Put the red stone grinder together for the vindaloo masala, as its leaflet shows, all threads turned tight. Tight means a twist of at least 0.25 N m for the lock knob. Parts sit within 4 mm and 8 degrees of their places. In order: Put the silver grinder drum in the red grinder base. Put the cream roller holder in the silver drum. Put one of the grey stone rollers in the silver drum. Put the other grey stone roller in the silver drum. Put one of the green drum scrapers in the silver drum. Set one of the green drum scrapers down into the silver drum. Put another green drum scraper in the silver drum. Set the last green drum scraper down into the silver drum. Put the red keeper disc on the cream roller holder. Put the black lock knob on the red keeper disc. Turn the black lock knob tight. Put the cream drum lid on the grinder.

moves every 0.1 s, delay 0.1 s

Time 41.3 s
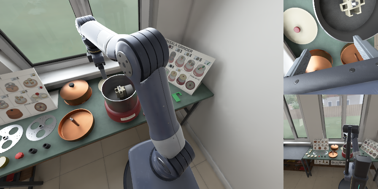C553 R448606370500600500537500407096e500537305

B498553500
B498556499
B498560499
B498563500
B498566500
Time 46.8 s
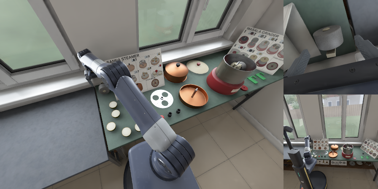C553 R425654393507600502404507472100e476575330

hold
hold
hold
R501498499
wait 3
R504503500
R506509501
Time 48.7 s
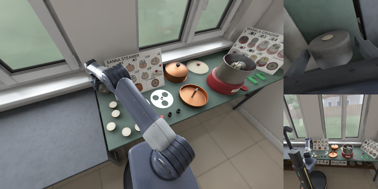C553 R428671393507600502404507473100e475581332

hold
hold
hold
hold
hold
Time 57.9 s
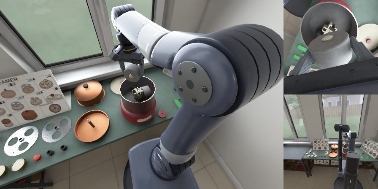C553 R490594351506600499406506535080e525525278

R488516495499531500500
R489523495499536501500
R494525497499535501500
R497524498499531500500
R499522499499523500500
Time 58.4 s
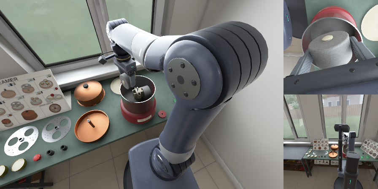C553 R483604349503600495442506581080e523525281

R500520499500514500500
R501526499500506500500
R501531500
R501526500
R501516500
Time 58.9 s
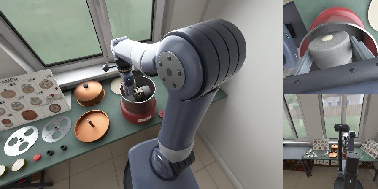C553 R483620349502600494463507593080e520526286

R501506499
hold
hold
hold
R501501500500500499500
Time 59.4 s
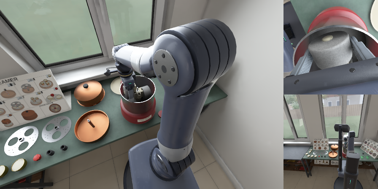C553 R483625349502600494462507592080e519527288

R501505499
R501506499500499499500
R501505499
hold
hold
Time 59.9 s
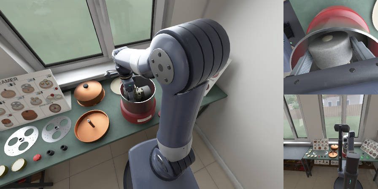C553 R483628348504600494462507592080e518527289

hold
R501505500
R501513500
R501519500
R501521500
R501517500
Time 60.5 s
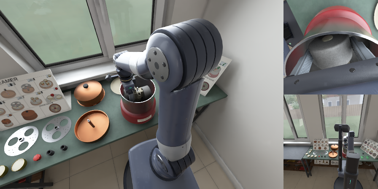C553 R483634349504600494462507592080e516528292

R501510499
R501503499
hold
hold
R501501500500500500511
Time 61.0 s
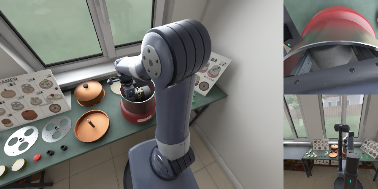C553 R483640349504600494462507592080e515529295

hold
hold
hold
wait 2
R500492500
R500482500
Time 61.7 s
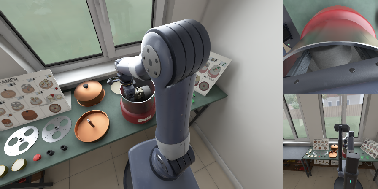C553 R483640349504600494462507592091e514529295

R500470501
R500461502500500500505
R499459503
R500461502
R503466502498496500500
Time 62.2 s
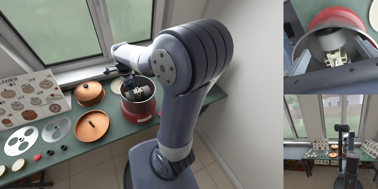C553 R482619350504600494462507592096e519526287

R508471503496491500500
R521475506495486500500
R535479510494482499500
R549488515492480500500
R556498518492480500500
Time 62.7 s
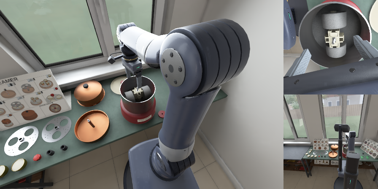C553 R494607353506599486441515579096e522526286

R559505518492481500500
R559509518493482501500
R560511519493482501500
R559512519493483501500
R559512519492483502500
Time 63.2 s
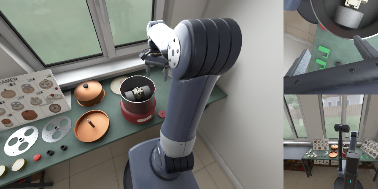C553 R525611363510596475417522552096e526528296

R559513519492483502500
R557518518492482502500
R555524517492481503500
R550533515491480504500
R543542512490480505500
